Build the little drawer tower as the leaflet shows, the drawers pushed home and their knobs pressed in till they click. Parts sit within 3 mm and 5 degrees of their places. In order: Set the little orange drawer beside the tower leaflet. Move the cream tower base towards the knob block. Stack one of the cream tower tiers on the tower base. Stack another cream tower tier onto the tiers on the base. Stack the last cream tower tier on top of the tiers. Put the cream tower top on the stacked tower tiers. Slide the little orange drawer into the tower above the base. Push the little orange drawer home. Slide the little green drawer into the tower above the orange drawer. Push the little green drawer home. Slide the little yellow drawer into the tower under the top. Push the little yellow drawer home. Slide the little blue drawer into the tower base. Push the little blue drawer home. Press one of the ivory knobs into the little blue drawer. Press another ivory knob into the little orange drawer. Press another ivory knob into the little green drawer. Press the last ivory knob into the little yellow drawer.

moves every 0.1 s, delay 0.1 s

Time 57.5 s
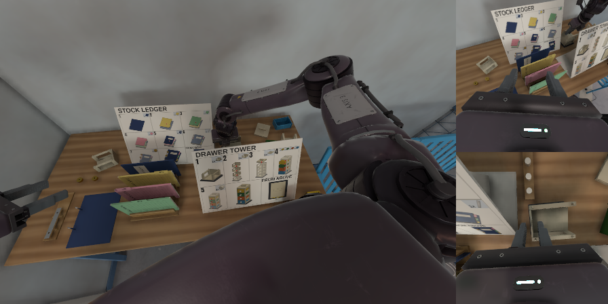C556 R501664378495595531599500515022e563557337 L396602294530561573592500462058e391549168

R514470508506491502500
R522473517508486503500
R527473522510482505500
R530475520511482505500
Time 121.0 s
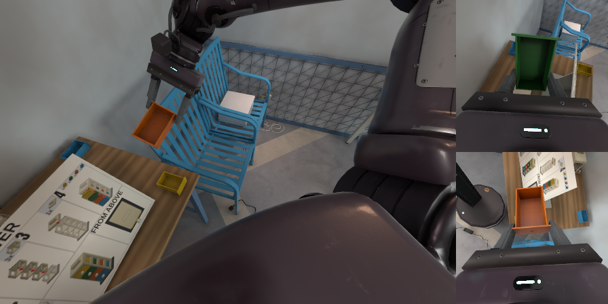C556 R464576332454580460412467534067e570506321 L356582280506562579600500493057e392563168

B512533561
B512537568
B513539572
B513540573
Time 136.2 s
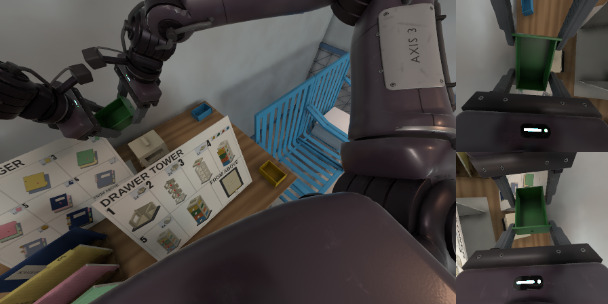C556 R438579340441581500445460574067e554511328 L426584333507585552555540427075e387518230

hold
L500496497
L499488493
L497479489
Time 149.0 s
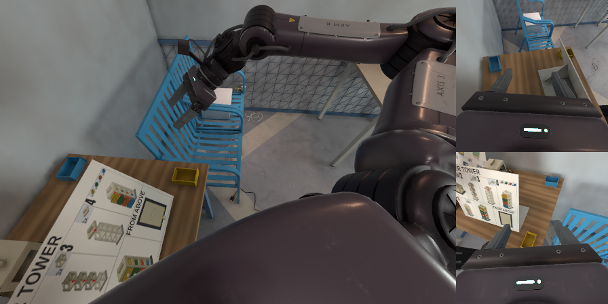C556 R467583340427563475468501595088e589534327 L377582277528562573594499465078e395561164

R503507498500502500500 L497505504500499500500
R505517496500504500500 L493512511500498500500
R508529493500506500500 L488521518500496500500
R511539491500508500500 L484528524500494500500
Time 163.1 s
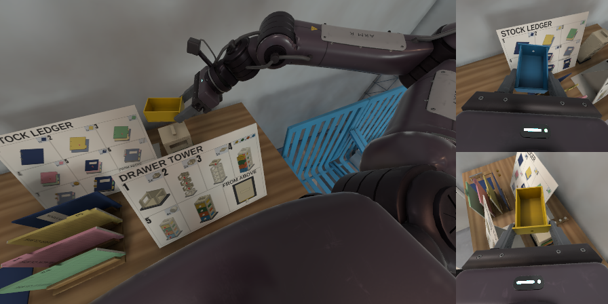C556 R470582343422562497496500600067e600537320 L358582281507562578600500492058e392558168

B503495550
B502496542
B502496535
B501497528
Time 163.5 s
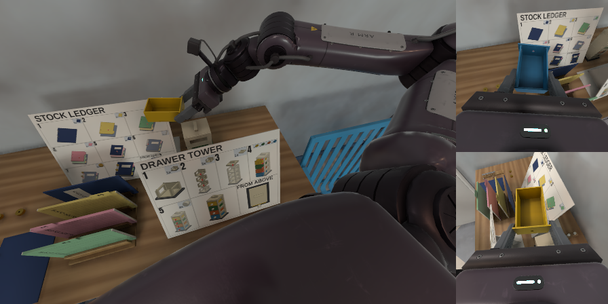C556 R470582343422562497496500600067e599537321 L358582281507562578600500492058e393557167

B501498521
B501499513
hold
hold
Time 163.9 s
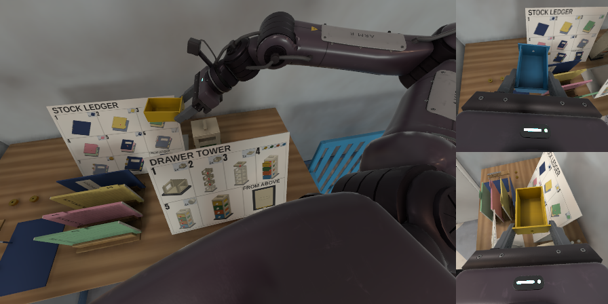C556 R470582343422562497496500600067e598537322 L358582281507562578600500492058e393558166

hold
hold
R504501504497502503500
R507504511494504506500
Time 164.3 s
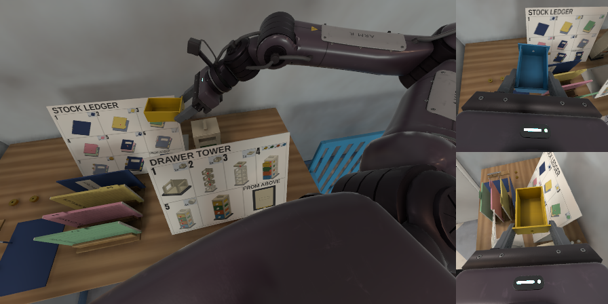C556 R470582343421561497496501600067e598537322 L358582281507562578600500492058e393557166

R512507517492507510500
R517509521491509512500
R524512525491510512500
R530514528492511511500
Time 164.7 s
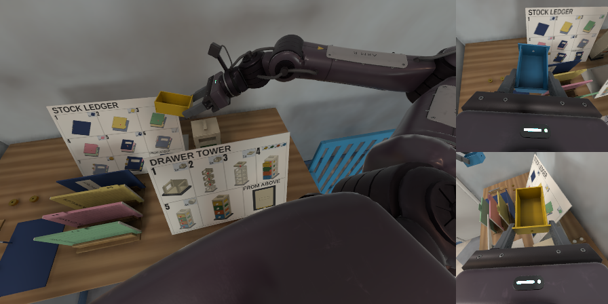C556 R476586351413549499507513599067e604543318 L358582281507562578600500492058e393557166

R535516529492513510500
R539518530493513510500
R542518530495513509500
R544518528496513507500
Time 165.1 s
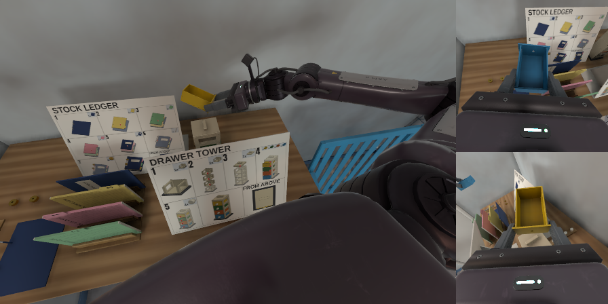C556 R492594365407536512522526594067e612549308 L358582281507562578600500492058e393557166

R546517524497512505500
R549516520499512503500
R551514516501511500500
R552513513502510499500e511503474
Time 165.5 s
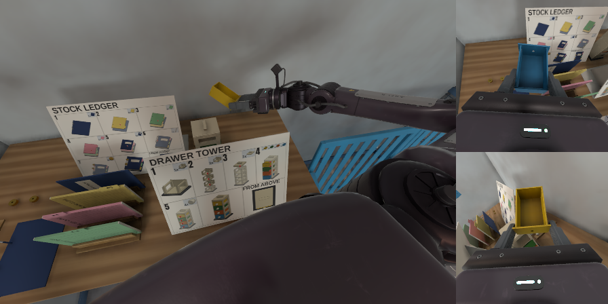C556 R512601375409530528537531587067e619551298 L358582281507562578600500492058e393557166

R554511512502510498500e510505475
R554509511502509497500e510502473
R554508509503509495500e508500475
R555506508503508494500e507500476
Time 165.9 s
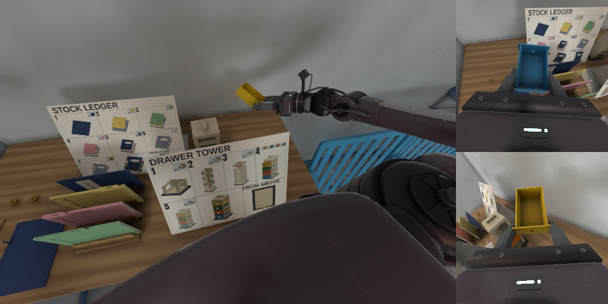C556 R536606380415533542551526582067e623552286 L358581281507562578600500492058e393557166

R556502506504508494500e506499475
R556499505504507493500e505498477
R555495503504506491500
R555492503505506489500
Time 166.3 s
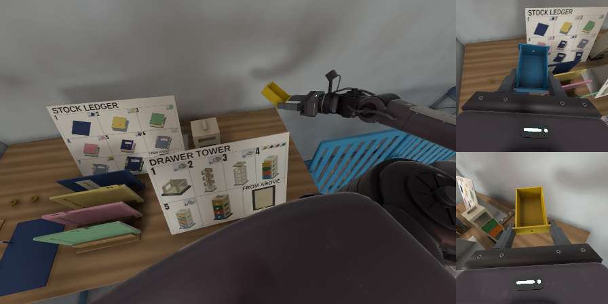C556 R560607383424539553562516577067e626552275 L358581281507562578600500492058e393557166

R554488503506506488500
R553483503506505487500
R551477504506503485500e500490487
R546473506506502484500
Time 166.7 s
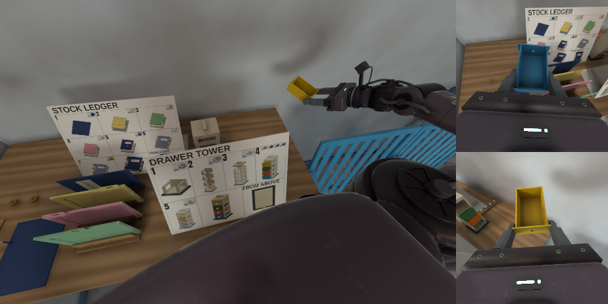C556 R581602384436546561569500572067e627547266 L357581281507562578600500492058e393557166

R538470508506501484500
R530468510506499483500
R519467514506497483500
R509468519506496484500
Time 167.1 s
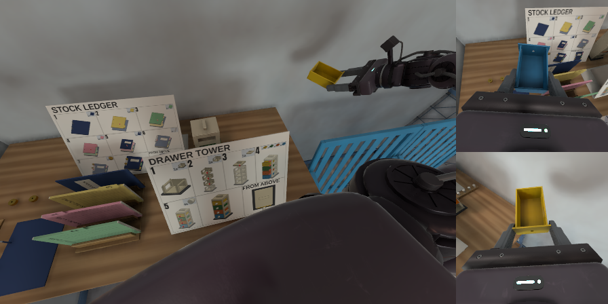C556 R600587388450556567565473571067e626540264 L357581281507562578600500492058e392557166

R499471523507494484500
R490474525507493485500e497496526
R483482526506493488500
R478491523505493491500
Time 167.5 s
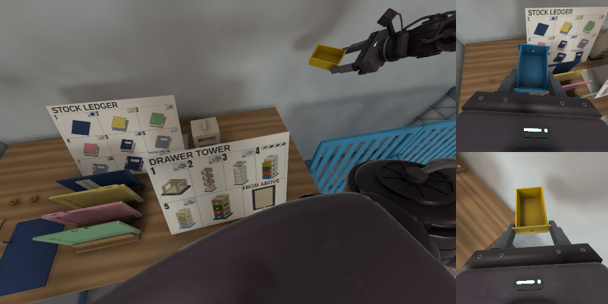C556 R599577397457560568551454573067e625536273 L357581281507562578600500492058e393557166

R474501515502493494500
R471508505499492497500
R466515494497490500500
R461521486494488502500
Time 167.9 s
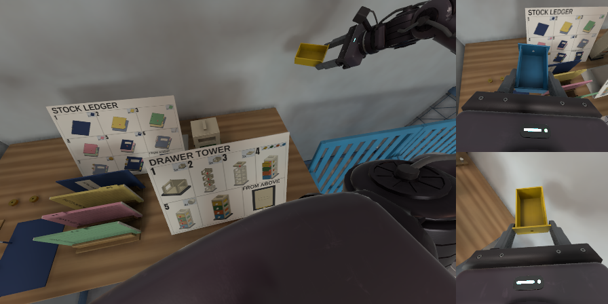C556 R586578404454563563536448578067e623537283 L358581281507562578600500492058e393557166

R458526479492488502500
R457528476491488503500
R457529473490487504500
R458529472489487504500
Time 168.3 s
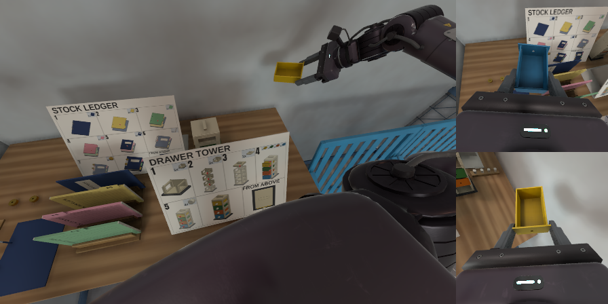C556 R567590396442567545523460589067e622539288 L358581281507562578600500492058e393557166

R459530471489487503500
R459529472490488503500
R459528472490488504500
R460528472490488504500
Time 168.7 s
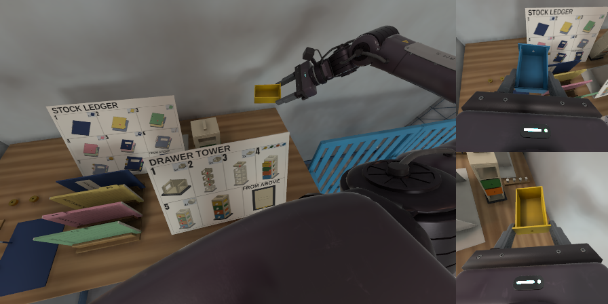C556 R549603384431569522506476597067e620543294 L358581281507562578600500492058e393557166

R460528472490488504500
R461528472490488504500
R463527473490488503500
R466524475491489503500e483520524
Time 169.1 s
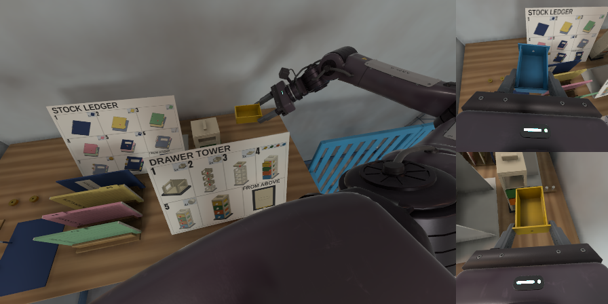C556 R531616372425567498489491599067e616551303 L358581281507562578600500492058e393557166

R474517481493492502500
R483510488496495502500
R493505493498497501500
R499501497
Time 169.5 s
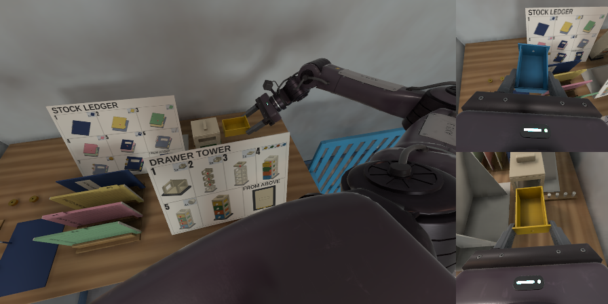C556 R521622366425564484479499598067e610557311 L358581281507562578600500492058e393557166

hold
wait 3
R500499499
R499499499
R499499499
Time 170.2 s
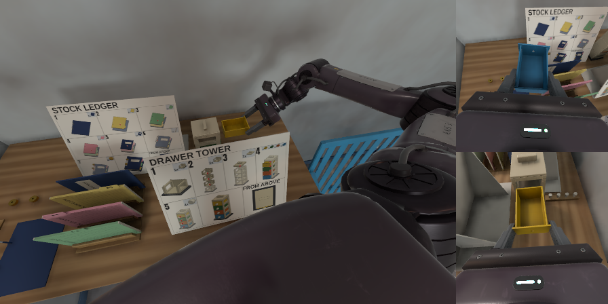C556 R521623365425564483478500598067e609558311 L358581281507562578600500492058e393557166

hold
hold
R497499498
R494500497499501500500
R492500497
